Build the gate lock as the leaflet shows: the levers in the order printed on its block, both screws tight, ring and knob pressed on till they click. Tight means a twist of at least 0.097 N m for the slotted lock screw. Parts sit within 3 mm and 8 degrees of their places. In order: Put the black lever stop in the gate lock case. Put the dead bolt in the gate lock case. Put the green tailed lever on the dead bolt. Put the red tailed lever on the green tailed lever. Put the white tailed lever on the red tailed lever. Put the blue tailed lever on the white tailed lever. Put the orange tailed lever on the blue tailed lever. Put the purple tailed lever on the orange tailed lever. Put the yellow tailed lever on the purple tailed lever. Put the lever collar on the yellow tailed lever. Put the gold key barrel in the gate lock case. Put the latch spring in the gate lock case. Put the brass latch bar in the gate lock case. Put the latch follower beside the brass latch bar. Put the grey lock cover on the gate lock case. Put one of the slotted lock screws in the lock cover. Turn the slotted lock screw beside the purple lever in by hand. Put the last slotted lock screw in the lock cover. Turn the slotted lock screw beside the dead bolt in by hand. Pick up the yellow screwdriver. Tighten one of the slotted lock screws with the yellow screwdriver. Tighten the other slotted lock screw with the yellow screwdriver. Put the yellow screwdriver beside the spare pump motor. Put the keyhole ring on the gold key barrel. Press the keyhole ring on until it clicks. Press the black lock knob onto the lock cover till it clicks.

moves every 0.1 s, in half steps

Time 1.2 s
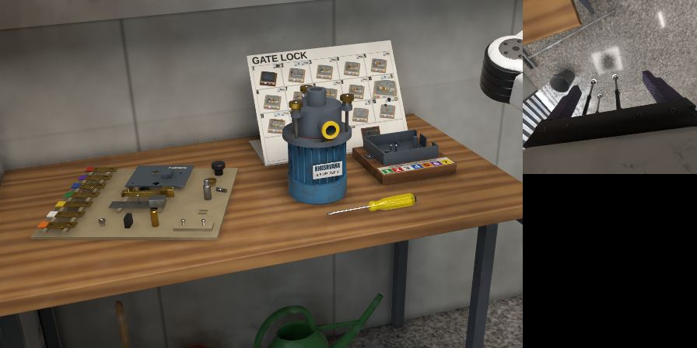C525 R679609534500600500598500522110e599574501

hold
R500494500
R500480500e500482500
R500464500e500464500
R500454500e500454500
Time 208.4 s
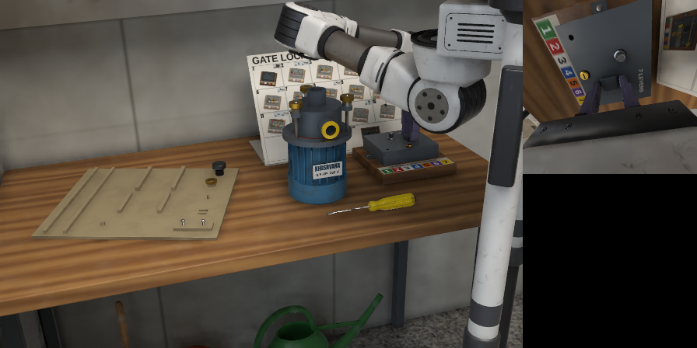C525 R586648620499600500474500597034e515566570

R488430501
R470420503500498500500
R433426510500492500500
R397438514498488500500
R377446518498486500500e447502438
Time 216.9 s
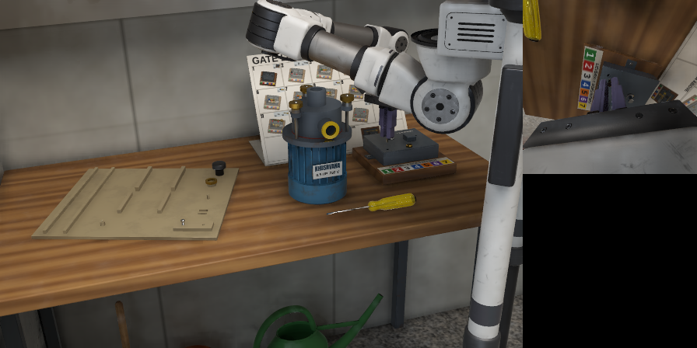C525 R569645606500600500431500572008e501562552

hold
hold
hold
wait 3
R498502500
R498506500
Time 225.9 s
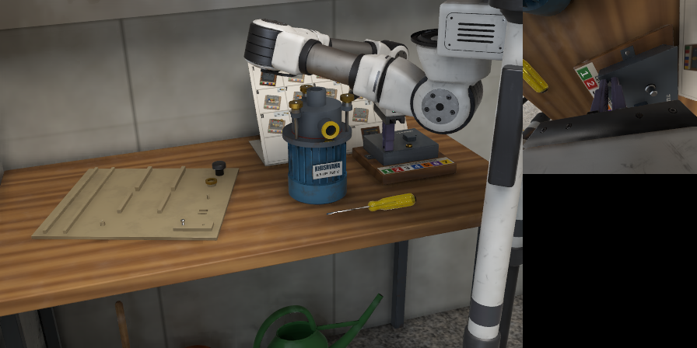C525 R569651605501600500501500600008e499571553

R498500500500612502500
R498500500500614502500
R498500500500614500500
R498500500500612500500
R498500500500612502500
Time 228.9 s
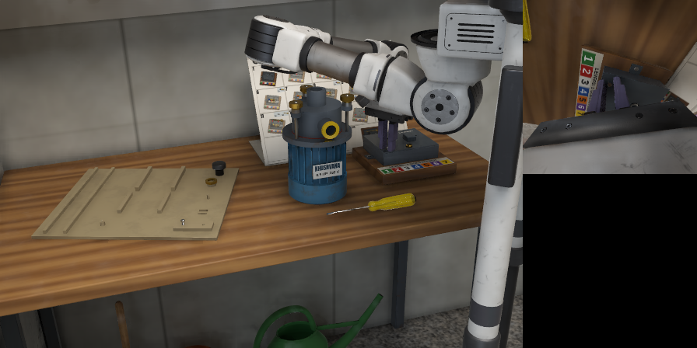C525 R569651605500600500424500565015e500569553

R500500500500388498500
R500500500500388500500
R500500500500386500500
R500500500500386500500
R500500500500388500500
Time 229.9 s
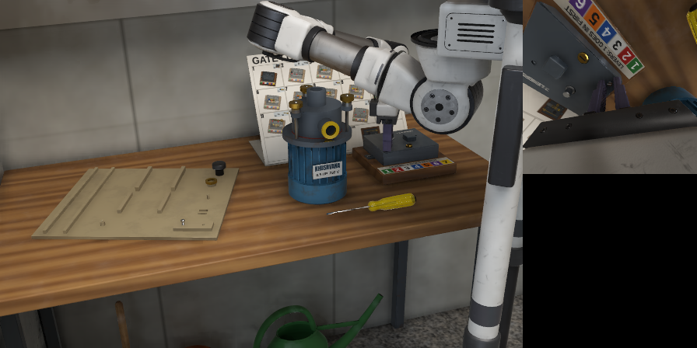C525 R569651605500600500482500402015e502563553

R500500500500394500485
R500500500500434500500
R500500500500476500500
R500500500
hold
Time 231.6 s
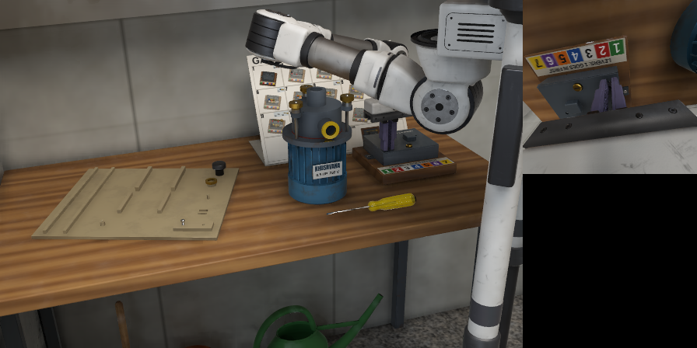C525 R569652605500600500402500479008e500567553

R500500498502614500500
R500500498502614500500
R498500498500612502500
R498500498500612502500
R498500498500614502500
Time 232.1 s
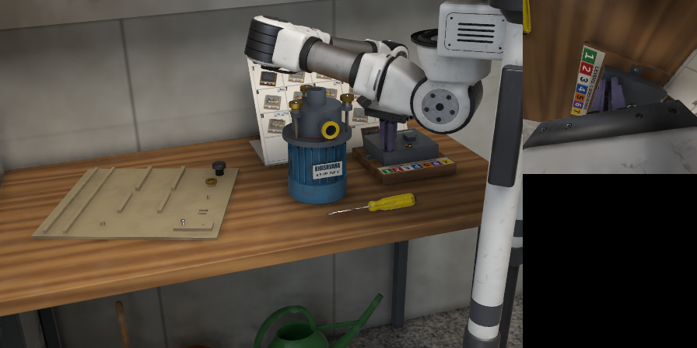C525 R569652605500600500433500574008e499569553

R498500498500614502500
R498500500498612502500
R498500500498612502500
R498500500500614500500
R498500500500614500500
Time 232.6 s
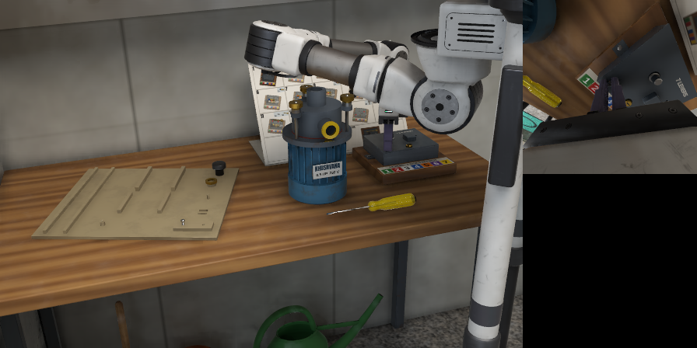C525 R569652605500600500531500595008e499572553

R498500500500612502500
R498500500502612502500
R498500500502614500500
R498500500500614500500
R498500502500612502500
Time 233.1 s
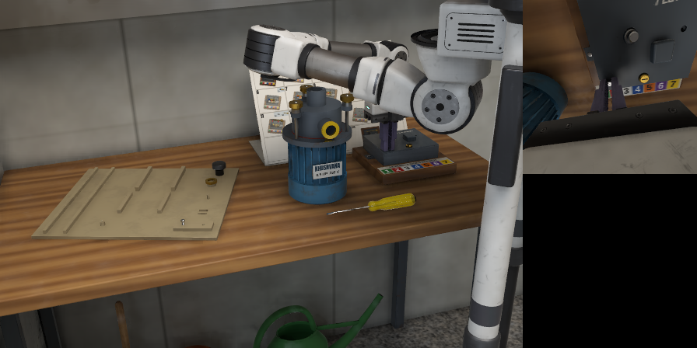C525 R569652605500600500598500520008e498573553

R498500502500612502500
R498500502500606502510
R498500502500566500507
R500500502502524500500
hold
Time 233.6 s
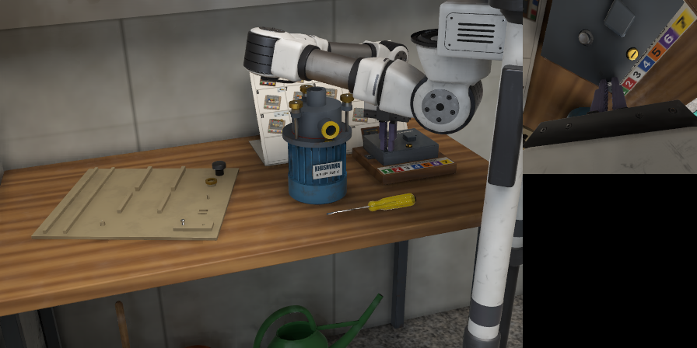C525 R569652605500600500587500451016e498574553

R500500500
hold
R500500500500492500500
R500498500500454500500
R500498500498412500500
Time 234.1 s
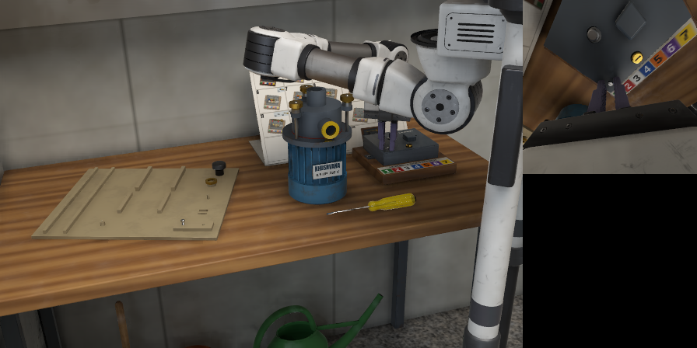C525 R569651605500600500596500473015e498574552

R502500500498392500500
R500500500500388500500
R500500500500386500500
R500500498500386500500
R500500500500388500500e498500498
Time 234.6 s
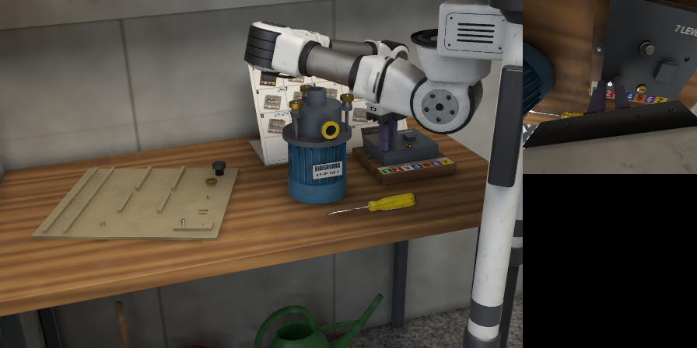C525 R569651605499600500572501569015e499572553

R500500500500388498500
R500500500500386498500
R500500500500386500500
R500500500500388500500
R500500500500388500500
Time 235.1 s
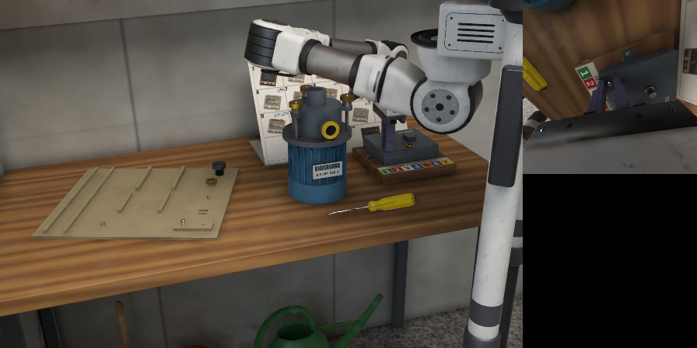C525 R569651605500600500476500597015e499571553

R500500500500386500500
R500500500500386500500
R500500500500388500500
R500500500500388500500
R500500500500388498500
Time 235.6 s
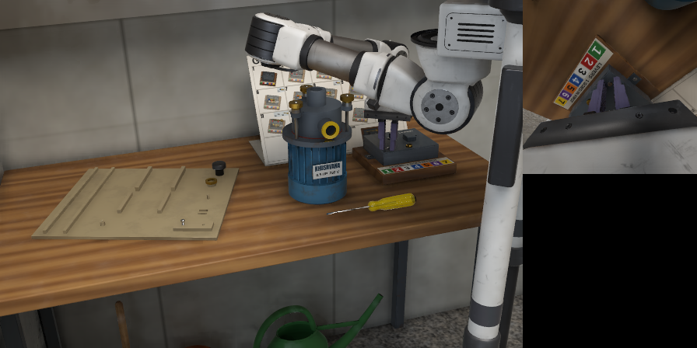C525 R569651605500600500404500528015e500568553

R500500500500388500500
R500500500500386500500
R500500500500386500500
R500500500500388500500
R500500500500388500500e502492500
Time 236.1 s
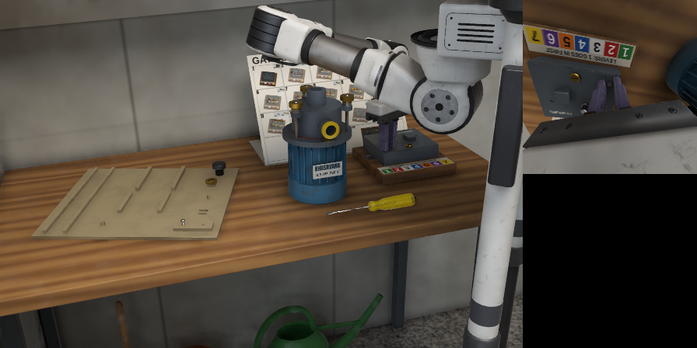C525 R569651605500600500427500431015e501565553

R500498500500386500500
R500500500500386500500
R500500500500388500500
R500500500500396500485
R500500500500434500500
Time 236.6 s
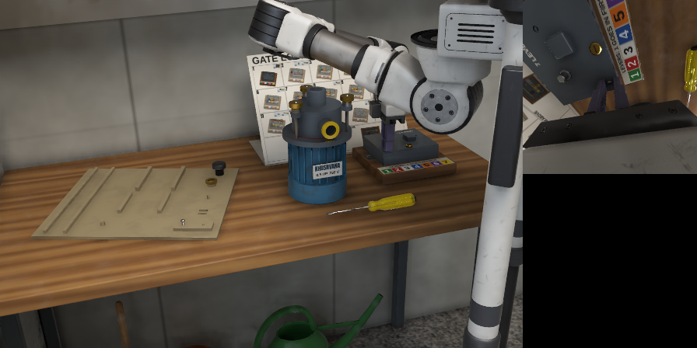C525 R569651605500600500518500402015e502561554

R500500500500476500500
R500500500500496500500
hold
hold
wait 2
R500500500500546500500
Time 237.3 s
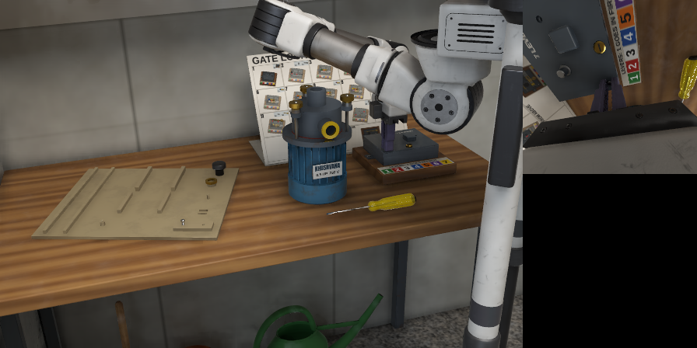C525 R569651605500600500522500402008e503561554

R500500500500594500500
R500500500500612500500
R500500500500612500500
R500500500500612500500
R500500500500614500500
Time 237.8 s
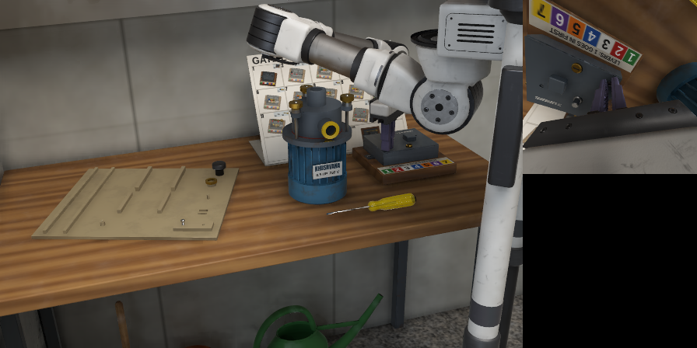C525 R569651605500600500433500426008e501564553

R500500500500614500500
R500500498500612500500
R500500498500612500500
R500500498500614500500
R500500498500614500500
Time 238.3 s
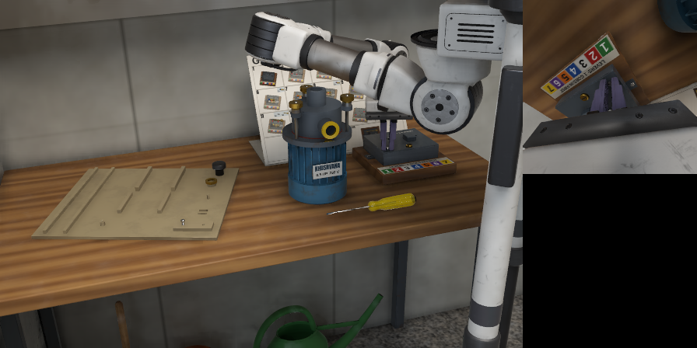C525 R569651605500600500402500521008e500568553

R498500498500612502500
R498500498500612502500
R498500498500614502500
R498500498500614500500
R498500500500612500500
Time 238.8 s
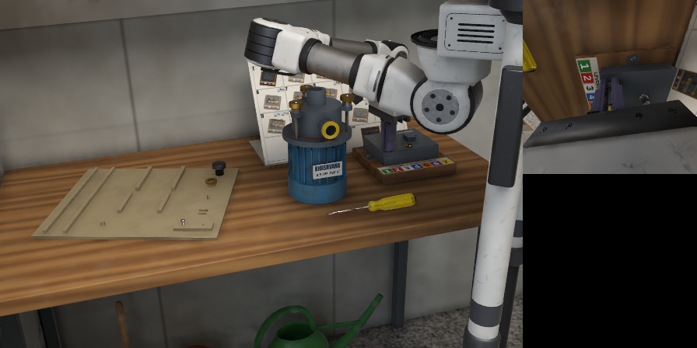C525 R569652605501600500470500595008e499570553

R498500500500612502500
R498500500500612502500
R498500500500614502500
R498500500500614502500
R498500500500612502500
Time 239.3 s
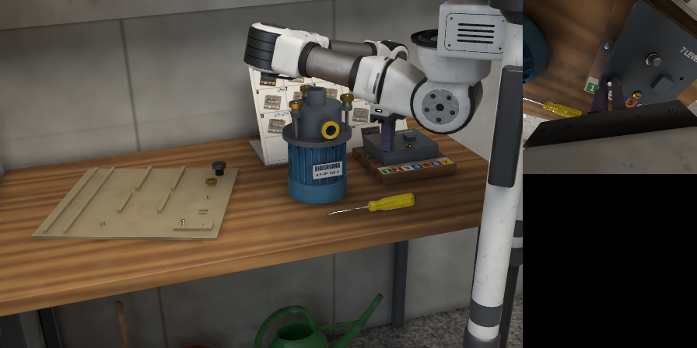C525 R569652605500600500567500574008e499572553

R498500500500612502500
R498500502500614502500
R498500502500614500500
R498500502500612500500
R498500502502604500510
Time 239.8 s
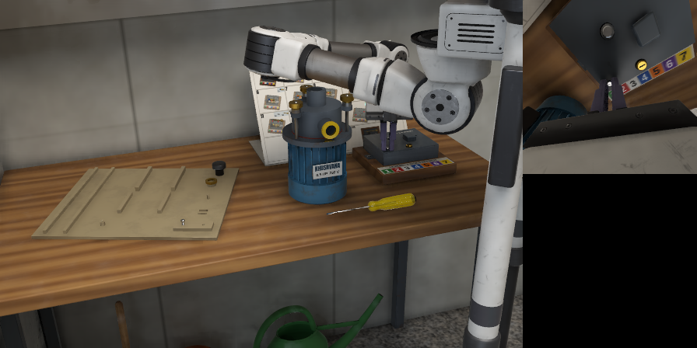C525 R569652605500600499598500479008e499574553

R498500502502566500507
R500500502502526500500
hold
R500500500500492502500
R500498500500452500500
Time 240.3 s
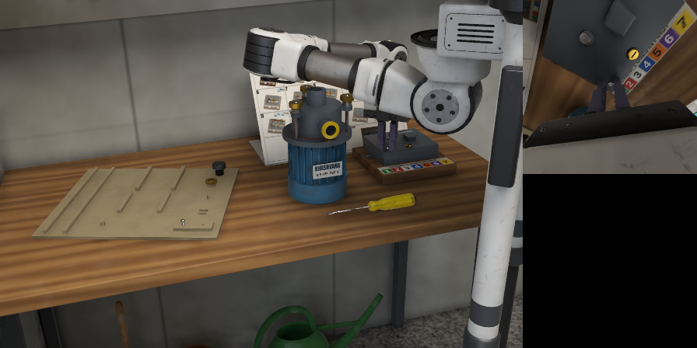C525 R569652605500600500588500453015e498574553

R500498500500410500500
R500500500500392500500
R502500500500388500500
R500500500500386498500
R500500498500386498500
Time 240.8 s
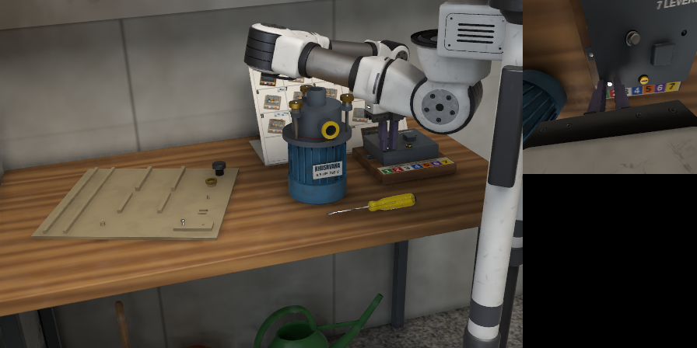C525 R569651605500600500590500543015e499572553

R500500500500388500500
R500500500500388500500
R500500500500388498500
R500500500500386498500e498502498
R500500500500386500500
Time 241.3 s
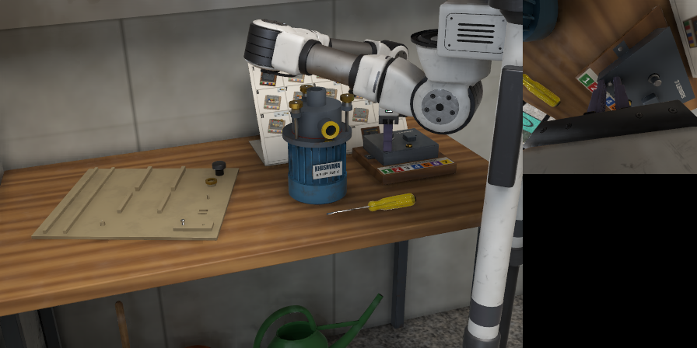C525 R569651605500600500508500600015e499571553

R500500500500388500500
R500500500500388500500
R500500500500386498500
R500500500500386498500
R500500500500388500500
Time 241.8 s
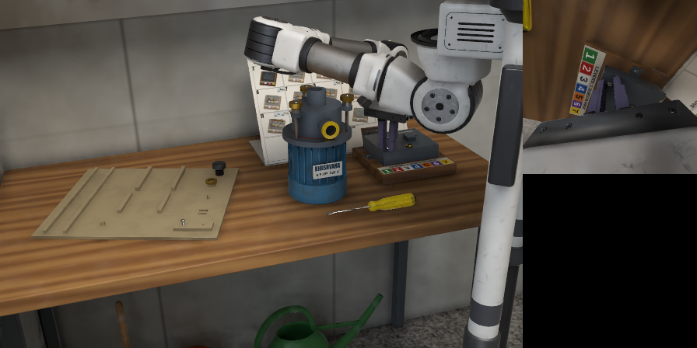C525 R569651605500600500417500556015e499569553

R500500500500388500500
R500500500500388500500
R500500500500386500500
R500500500500386500500
R500500500500388498500
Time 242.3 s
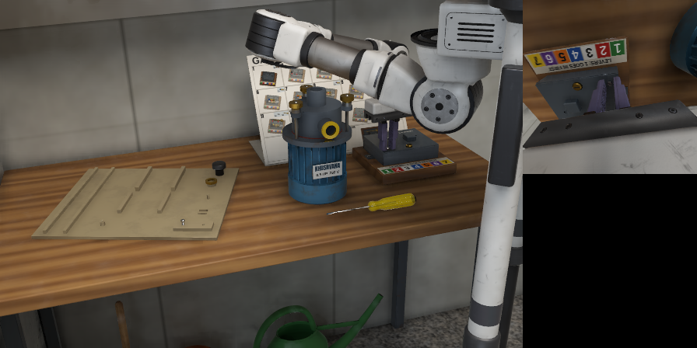C525 R569651605500600500406500466015e501566553

R500500500500388498500
R500500500500388500500
R500500500500388500500
R500500500500386500500
R500500500498394500485
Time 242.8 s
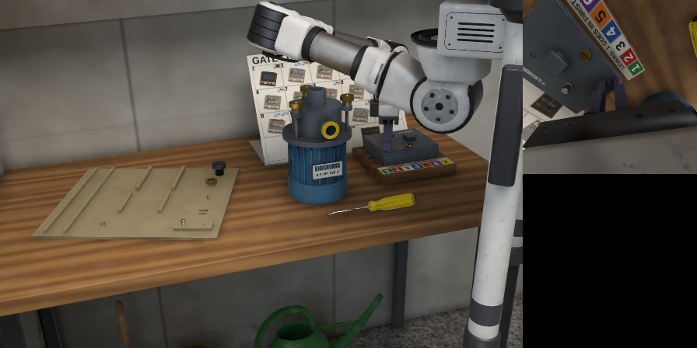C525 R569651605500600501492501400015e502562553

R500500500500434500500
R500500500500476500500
hold
hold
hold
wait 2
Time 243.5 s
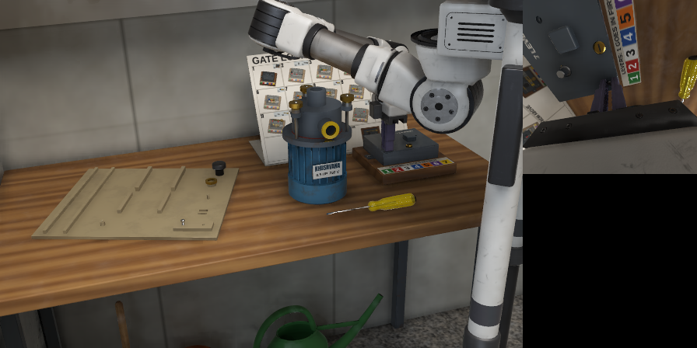C525 R569652605500600500522500402008e502561554

R500500500500546500500
R500500500500592500500
R500500500500612500500
R500500500500614500500
R500500500500612500500
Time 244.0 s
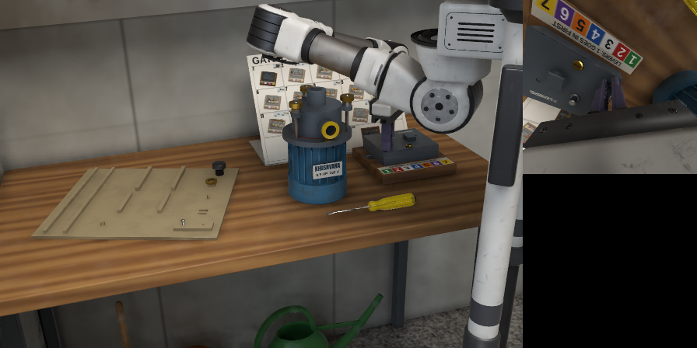C525 R569652605500600500440500420008e501564553

R500500500500612500500
R500500500500614500500
R500500500500614500500
R500500500500612500500
R500500498500612500500
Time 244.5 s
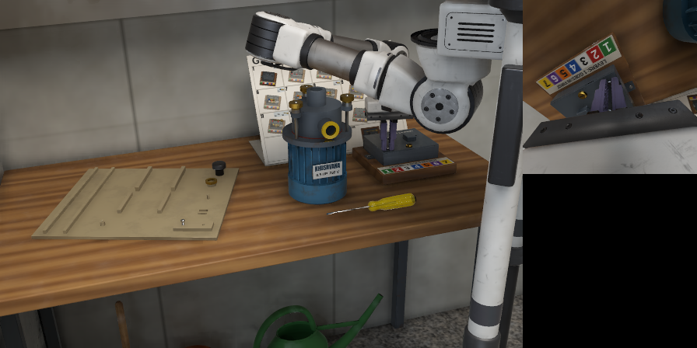C525 R569652605500600500401500511008e500567553

R500500498500614500500
R498500498500614500500
R498500498500612500500
R498500500500612500500
R498500500500614502500
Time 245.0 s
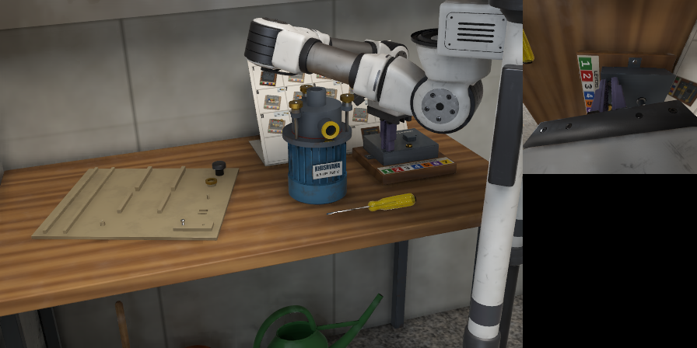C525 R569652605501600500460500592008e499570553

R498500500500614502500
R498500500500612502500
R498500500500612500500
R498500500500612500500
R498498500500614502500
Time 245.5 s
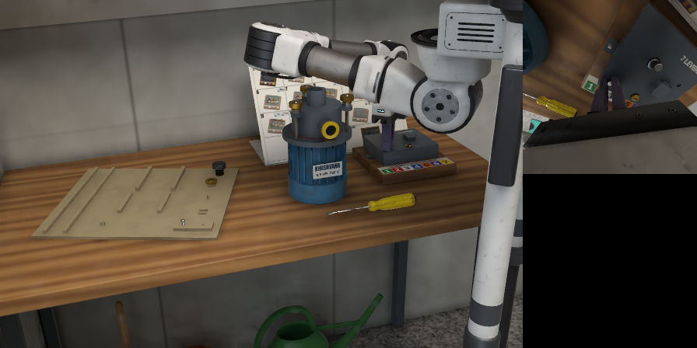C525 R569652605500600500559500581008e499572553

R498500500500614502500
R498500500500612500500
R498500500500612500500
R498498502502614500500
R498498502502614502500
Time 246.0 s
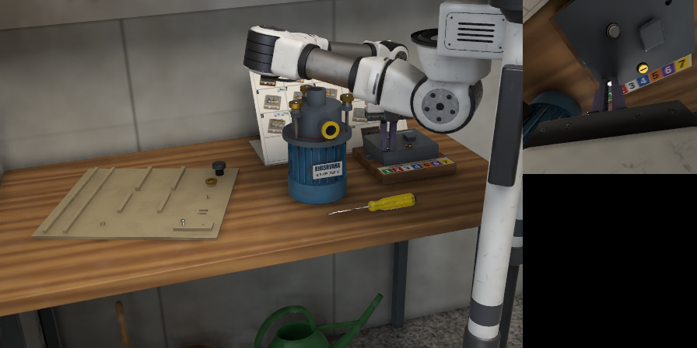C525 R569652605500600500599500489008e498574553

R498500502502606502500
R498500502500566502500
R500498502500524500500
hold
hold
R500498502502500500510
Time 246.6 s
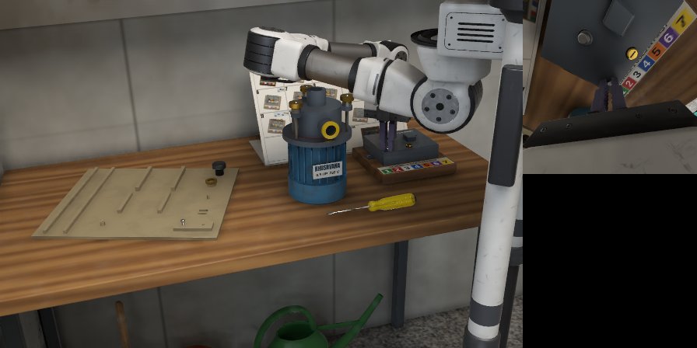C525 R569652605500600500587500451008e498574553

R500498502502500500507
R500498502500498500500
hold
R500500500
hold
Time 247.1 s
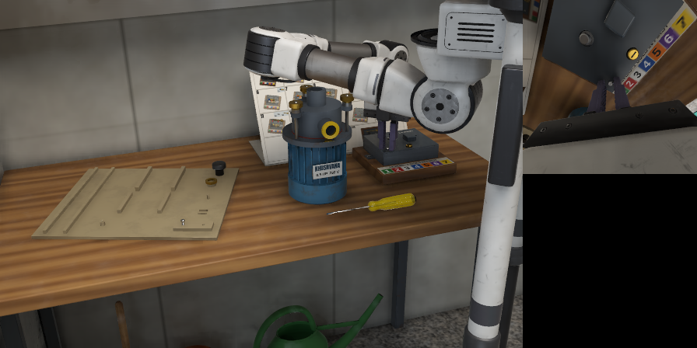C525 R569651605500600500587500451015e498574553

R500500500500494500500
R500500500500458500500
R500500500500418500500
R500500498500400500500
R502500498500398500500
